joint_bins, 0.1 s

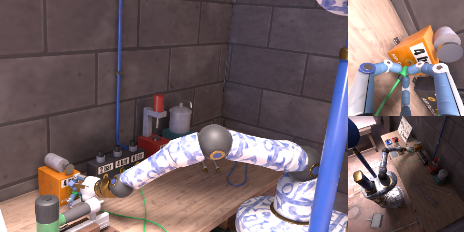R joints -65 68 -35 75 94 -20 20, 685 403 49, 90 3 -43, 24 -86 45, 16, tips 0 -19 132, 10 5 130, -16 8 132. Torso joints 534. Base. Camera -313 1124 693, 60 -75 -28, -77 -64 6

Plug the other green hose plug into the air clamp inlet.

124 134 122 132 98 120 163 34 128 128 128 128 128 128 128 128 128 128 128 128 128
